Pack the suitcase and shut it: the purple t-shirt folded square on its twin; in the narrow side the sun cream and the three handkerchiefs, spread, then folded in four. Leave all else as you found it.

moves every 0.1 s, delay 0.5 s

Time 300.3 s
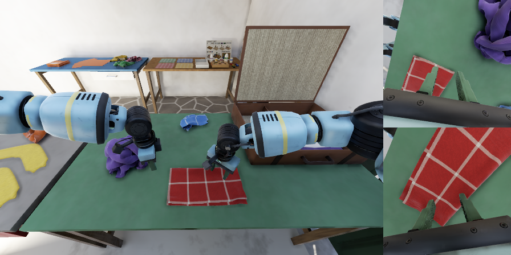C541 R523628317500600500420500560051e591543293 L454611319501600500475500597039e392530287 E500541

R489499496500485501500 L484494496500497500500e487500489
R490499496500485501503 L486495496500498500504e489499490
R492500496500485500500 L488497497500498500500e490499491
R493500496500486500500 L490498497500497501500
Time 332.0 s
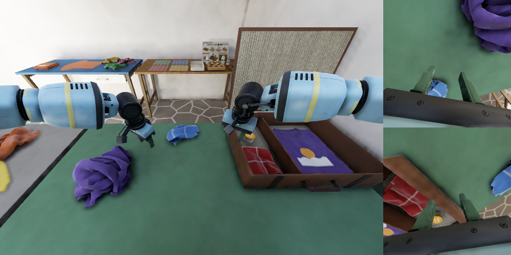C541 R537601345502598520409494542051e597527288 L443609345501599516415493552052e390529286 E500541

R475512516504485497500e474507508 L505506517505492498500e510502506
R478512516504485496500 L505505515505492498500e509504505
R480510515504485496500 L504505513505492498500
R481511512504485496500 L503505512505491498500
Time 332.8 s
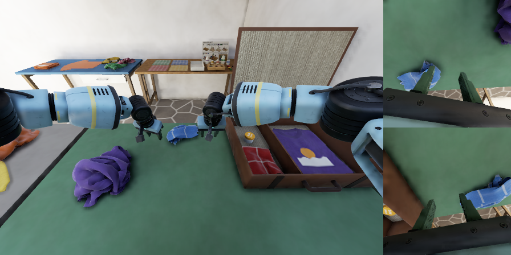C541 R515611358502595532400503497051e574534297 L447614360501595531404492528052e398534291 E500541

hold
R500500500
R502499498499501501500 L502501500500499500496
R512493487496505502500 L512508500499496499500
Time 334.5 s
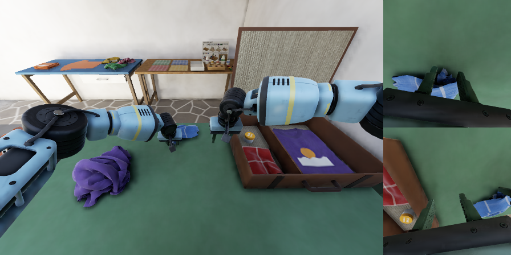C541 R526604343499598518400500499051e589529292 L467635368500594534400500499042e421550299 E500541

L499503502
hold
hold
hold
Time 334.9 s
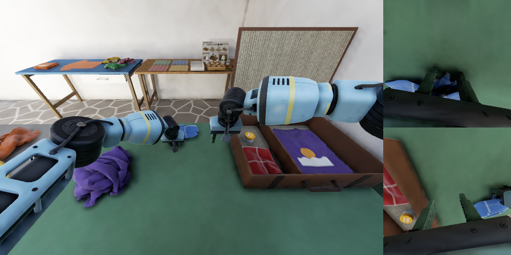C541 R526604343500598518400500499051e589529292 L468642372500594534400500499042e427558299 E500541

hold
R500500502
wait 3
L499503502501501500492
hold
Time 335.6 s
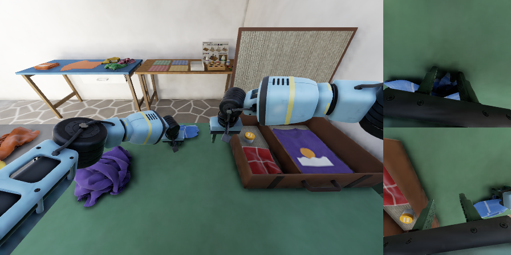C541 R526604343500598518400500498051e588530292 L468642373499594533400500498042e428558299 E500541

hold
R500501501
L501503501500500499491
hold
hold
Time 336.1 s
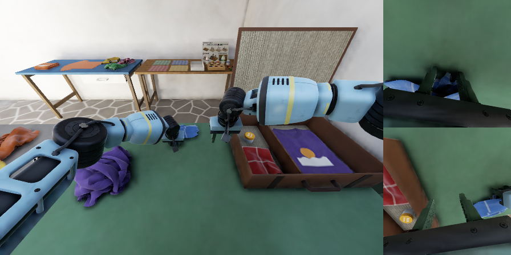C541 R526604343500598518400500498051e588530293 L468642373499594533400500499041e428558299 E500541

hold
L503503501501501499490
hold
hold
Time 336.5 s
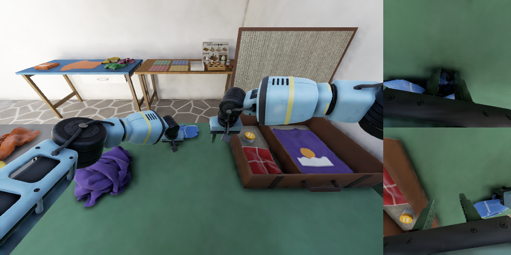C541 R526604343500598518400500499051e588530292 L468642373499594534400499498026e428558299 E500541

hold
L503503500500500499492
hold
hold
hold
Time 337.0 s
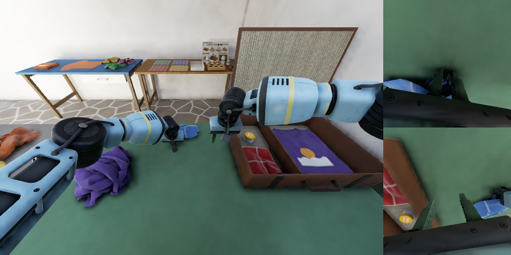C541 R526604343500598518400500499051e589530293 L468642373499594534400499499017e427558299 E500541

L503503500500501499495
L503503500500501499495
hold
hold
hold
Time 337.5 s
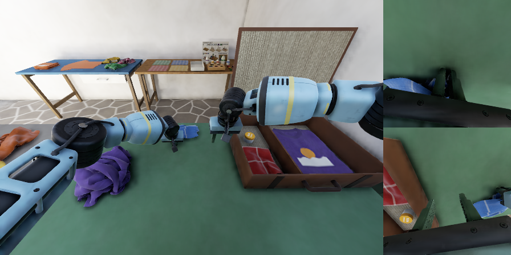C541 R526604343500598518400500498051e589530292 L468642373499594534400499498010e428558299 E500541

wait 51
R500500499 L503499497499500499500
R500499497 L503494495
R501498494 L500487493499500500500
R500498491 L498482491498500500500
R500498490 L498480489498500500500
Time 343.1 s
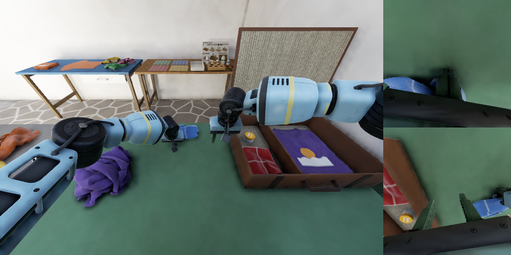C541 R526604343500598518400500499051e588530292 L468642373499594534400499499002e427558299 E500541

R500498490 L499478488498500500500e489478500
R500498490 L498476487
R500497488 L498473485498500500500
R500496486e502492497 L498470483498500500500
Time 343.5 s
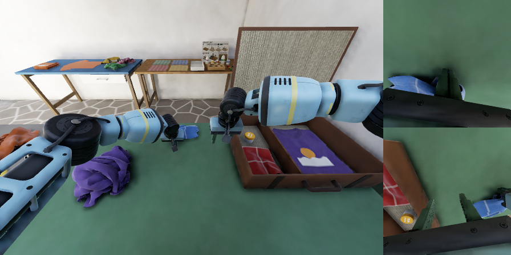C541 R526604341499598518400500498051e589529292 L468638371500594533400500499002e425555299 E500541

R500495485 L497467481498500500500
R501496484 L496464479498500500500
R501495483 L496461478497500500500e485470492
R500495482 L497460478
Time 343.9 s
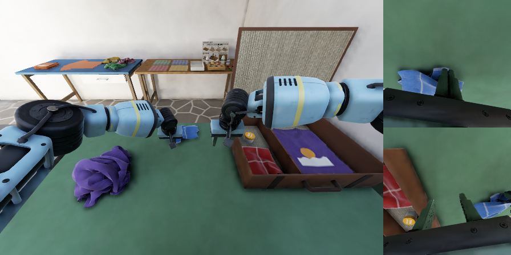C541 R526603337499598518400500499051e591528291 L468630366500595531400500499002e420546298 E500541

R500495482 L497460478498500501500
R500496483499501499500 L496461478497500501500
R500495484 L496459479
R500496483 L496458479e487474487
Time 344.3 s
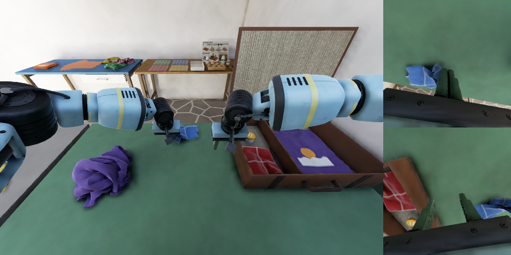C541 R526601329499598518400500499051e593525289 L466613356500596528400500499002e412536296 E500541

R501496482 L496457479500500500500e489473484
R501496481 L496454479e489474484
R500497481 L496452479500500500500e489476483
R500496482 L496450479501500500500e490476482
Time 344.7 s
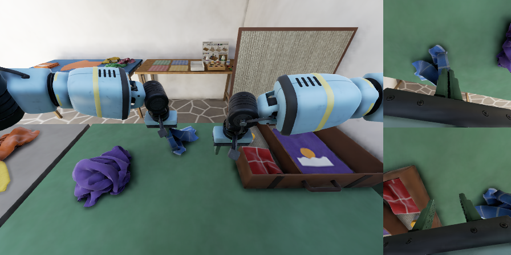C541 R526598322500598518400500499051e595523287 L465596347499597525400500499002e405524292 E500541

R500496481 L496453480e491478482
R500496483 L497456482501500500500
R500497485 L497461483
R500498488 L497469487
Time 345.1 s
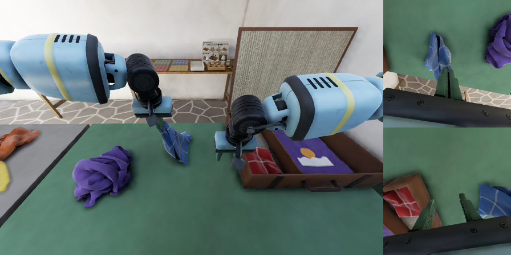C541 R526597314500598517400500499051e597521285 L464576337500597525400500499002e400513285 E500541

R500498491 L498475491500500501500
R501499495 L498487495
L500496498
hold
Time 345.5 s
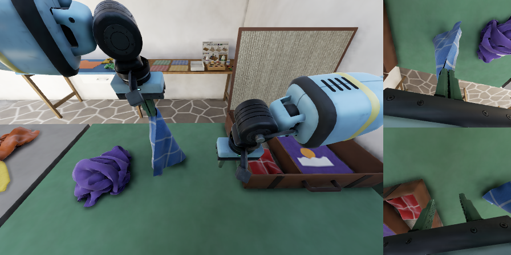C541 R527595306500598517400500499051e599519284 L462555328500596527400501499002e396503278 E500541

hold
hold
L500500500
hold
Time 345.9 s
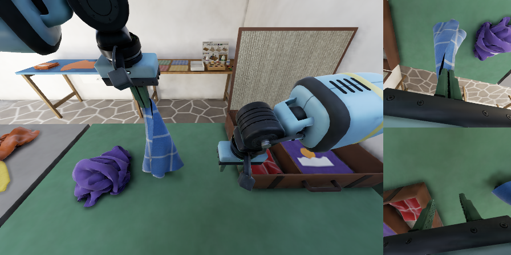C541 R527594303500598517400500499051e600518283 L461547325499596527400500499002e395499274 E500541

hold
hold
hold
hold
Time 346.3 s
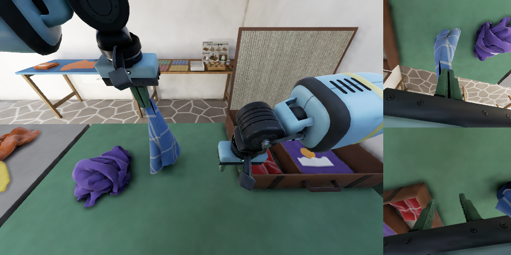C541 R527594303500599517400500499051e600518283 L461547324499596527400500499002e395499274 E500541

hold
hold
hold
hold
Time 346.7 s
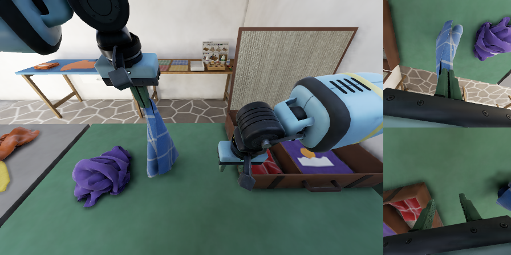C541 R527594303500599517400500499051e600518283 L461547324499596527400500499002e395499274 E500541

hold
hold
hold
hold
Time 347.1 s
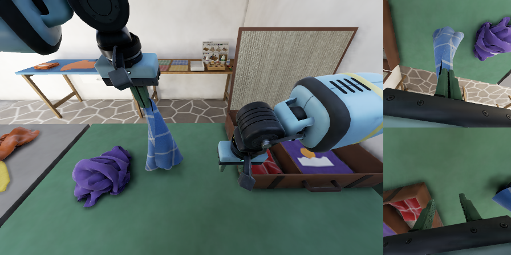C541 R527594303500599517400500499051e600518283 L461547324499596527400500499002e395499274 E500541

hold
hold
hold
hold
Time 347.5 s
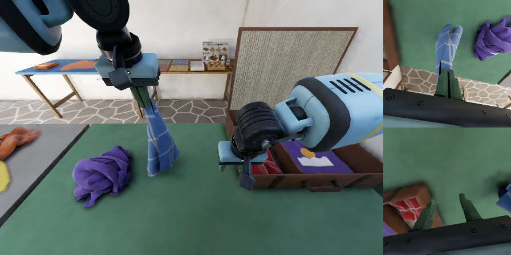C541 R527594303500599517400500499051e600518283 L461547324499596527400500499002e395499274 E500541

hold
hold
hold
hold
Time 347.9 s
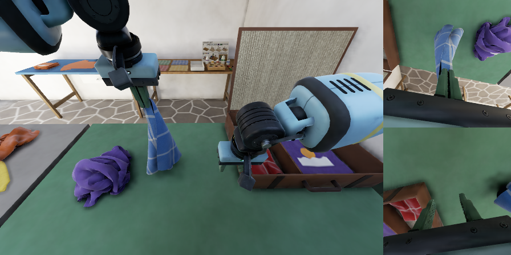C541 R527594303500599517400500499051e600518283 L461547324499596527400500499002e395499274 E500541

hold
hold
hold
hold
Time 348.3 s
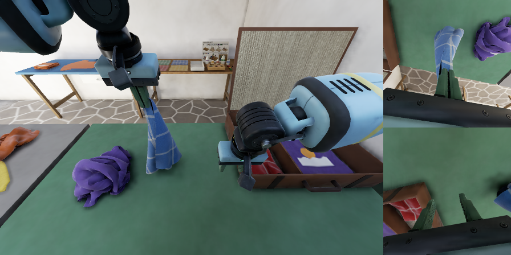C541 R527594303500599517400500499051e600518283 L461547324499596527400500499002e395499274 E500541

hold
hold
hold
hold
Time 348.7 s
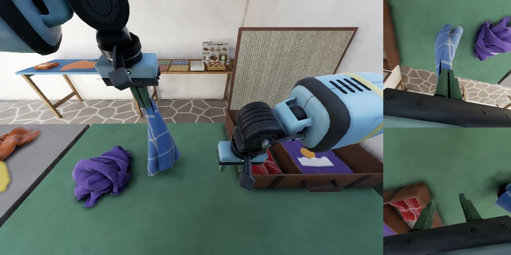C541 R527594303500599517400500499051e600518283 L461547324499596527400500499002e395499274 E500541

hold
hold
hold
hold
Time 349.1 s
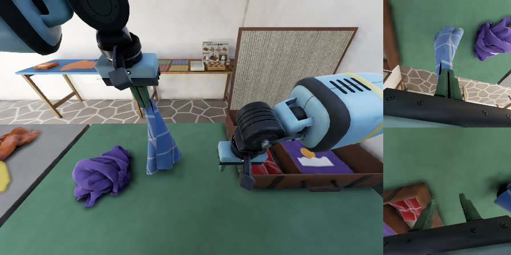C541 R527594303500599517400500499051e600518283 L461547324499596527400500499002e395499274 E500541

hold
hold
hold
hold
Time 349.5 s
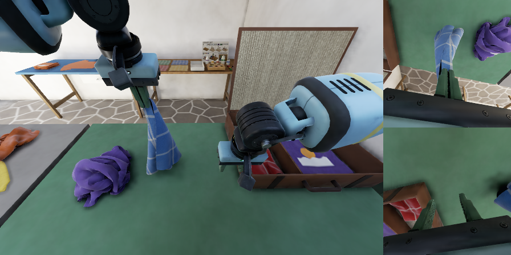C541 R527594303500599517400500499051e600518283 L461547324499596527400500499002e395499274 E500541

R498500500500506503497 L500500500501495498500
R497501500500513506495 L501499500501490497500
R497501500500516507500 L501499500500488497500e502495497
R496501501500516507500 L501499500500487497500
R495501501500516506500e501501500 L501498500500487496500
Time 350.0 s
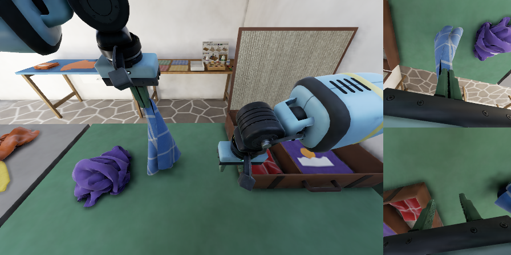C541 R527594303500599517400500499051e600518283 L461547324499596527400500499002e395499274 E500541

R495501501500516506496e500498499 L501498500500488496500
R494501501500515507500 L501499500500488496500
R494502500500515507497 L502500500500488497500
R493500501500516507500 L503497500500488497500e502501502
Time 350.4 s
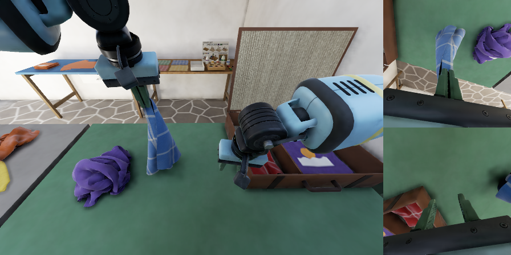C541 R526595303497598518401494512046e601519282 L462547324500596528401503489002e395498273 E500541

R493502501500516506500 L502498500500488497500
R493502502500515506500 L501499500500488496500
R492501502500515507496 L501498500500488496500
R492501501500516507500 L501499500500488497500e501501502
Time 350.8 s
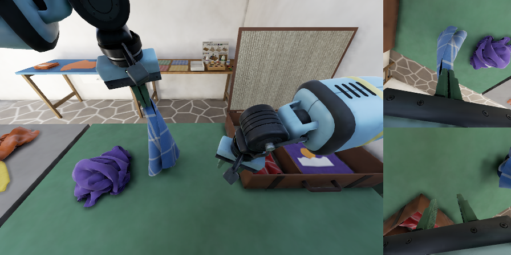C541 R523595303490598519409484538042e602519282 L462546324500596527406509468002e396497273 E500541

R493502502500516507500 L501499500500488497500e500505505
R492502502500516507500 L501499500500488496500
R492502502500516506495 L501499501500488496500
R492501501500515506500 L501499500500488497500
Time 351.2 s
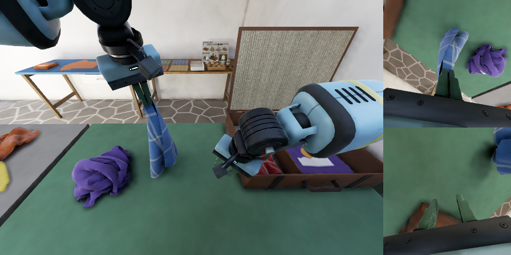C541 R520595304486596522423475558039e602521283 L463545324500596528414514452002e396497273 E500541

R492501501500515507500 L501499500500488497500
R492502502498515509500 L501499500500488497500
R492502503497514511500 L501499500500487496500
R491502504497514511500e505507500 L501499500501487496500
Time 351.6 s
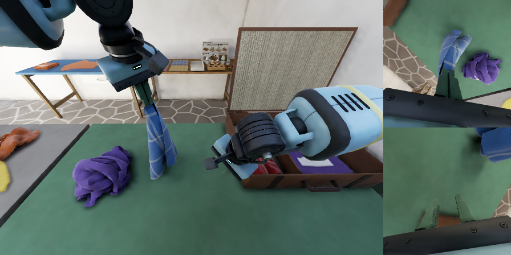C541 R517597305481595526442468575035e601523284 L463545325500596527425518437002e396498274 E500541

R490502504496513511500 L501499500501488497500
R489502504496513512500 L501498499500489497500
R489502505496513512497 L501499500500488496500
R489502505496513512500 L501499500500488496500
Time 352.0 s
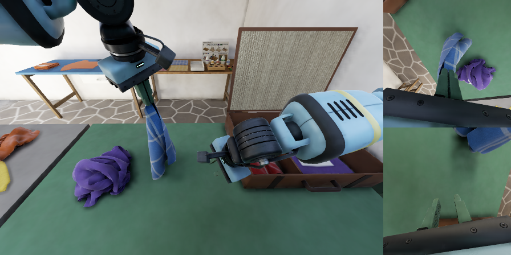C541 R514597305479593530462464585030e600526286 L464545325500596527437521425002e397497274 E500541

R489502506496514512500 L501500500500488497500
R489502506497514511500 L501499500500488497500
R489502506497513511500 L501499500501488497500
R488502505496513512500 L500499500501488496500e502495496
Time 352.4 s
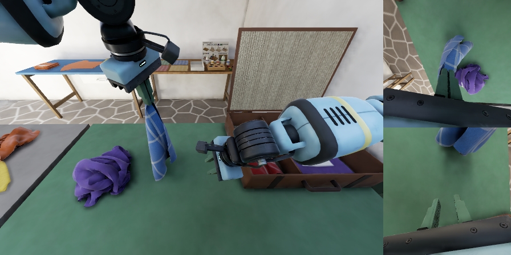C541 R509598307468590531490465593030e601530286 L464544325500596528455525414002e397497274 E500541

R489502505496513512500e499514502 L500500500500488496500
R490502505497513512500 L501499500500488497500
R491502505497513512497 L501499500500488497500
R492502504496514512500 L500499500501487496500
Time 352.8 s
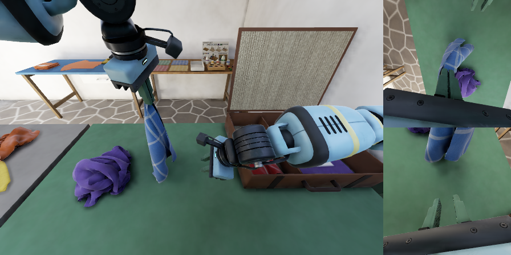C541 R504599310459585533515470594027e602537287 L465544325500596528473527407002e398496273 E500541

R493501504496514511500 L500500500501487496500
R493501503496513511500 L500500500500488497500
R495501503497512511500 L500500500500489497500
R498501502498508507500 L500500500500493498500
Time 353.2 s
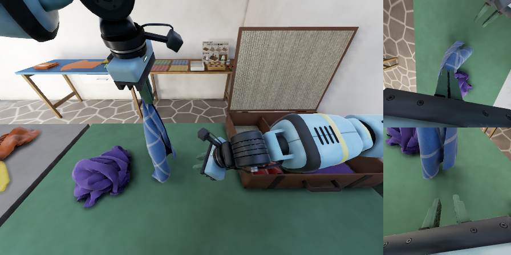C541 R499600312451579538538480590027e602543287 L465543324500596529492528404002e399494272 E500541

hold
hold
hold
hold
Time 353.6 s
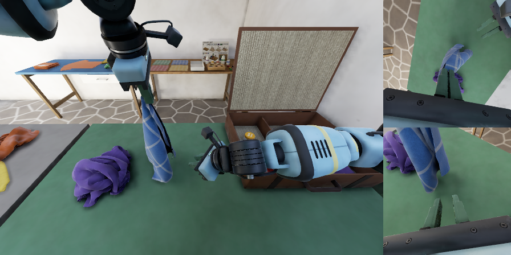C541 R496600313446572544558494581024e602552287 L465543324500596529512529405002e399493271 E500541

R500500499
hold
R500500499
hold
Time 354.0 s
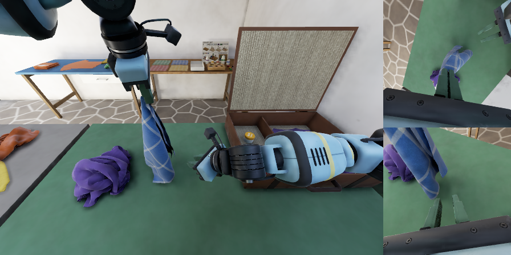C541 R495600314445569546564500577024e602555286 L465543324500596529519529406002e399493271 E500541

hold
hold
hold
hold
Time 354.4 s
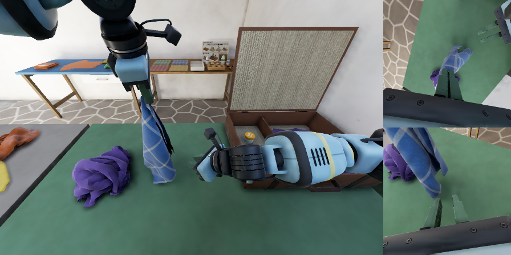C541 R495600314445569546564499577024e602555286 L465543324499596529518529406002e399493271 E500541

hold
hold
hold
hold
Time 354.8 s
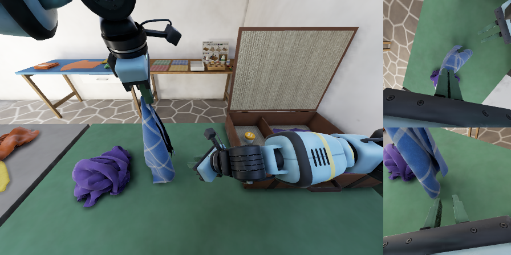C541 R495600313445569546564499577024e602555286 L465543324500596529518529406002e399493271 E500541

hold
hold
hold
hold
hold
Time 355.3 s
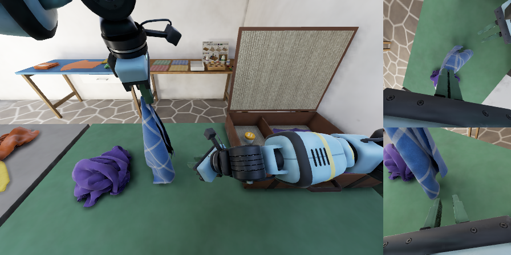C541 R495600313445569546564499577024e602555286 L465543324500596529518529406002e399493271 E500541

hold
R491501506499504501500e487500507
R481502513499509501503
R475504518499511501500
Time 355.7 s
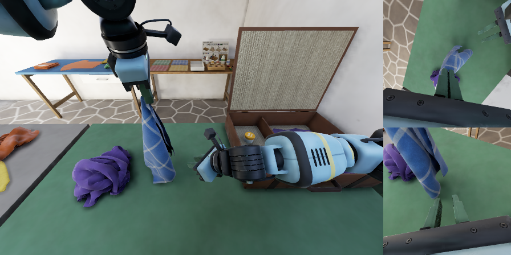C541 R495600313445569546564499577024e602555286 L465543324500596529518529406002e399493271 E500541

R474505520498511501500
R476505520498511501500
R479505517499510501500e470505510
R484507514
R489508512500502500500
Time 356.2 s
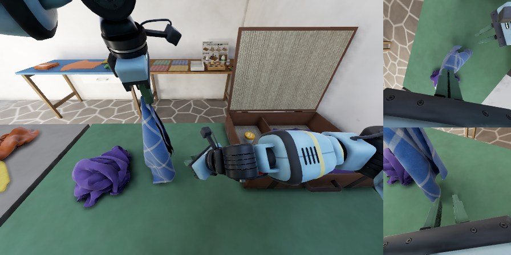C541 R491601316447569549569501573026e597556289 L465543324499596529518529406002e399493271 E500541

R492510511
R493511510
R493512508
R494511507
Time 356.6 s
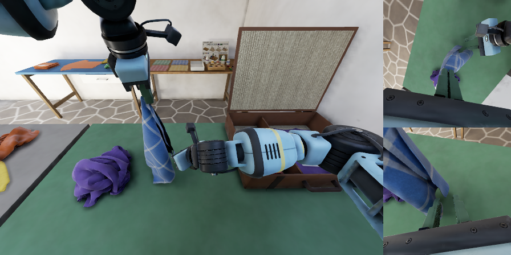C541 R482603324454570555578503562027e583560295 L465543324499596529518529406002e399493271 E500541

R496510506
R497508504
hold
hold
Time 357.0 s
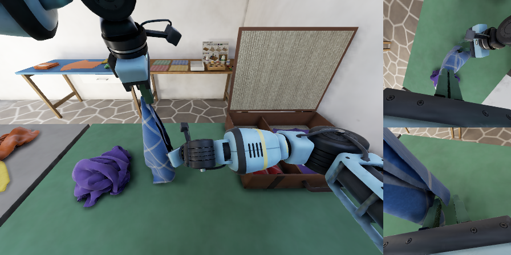C541 R477607330456570556580503559027e578562296 L465543324499596529518529406002e399493271 E500541

hold
hold
hold
hold
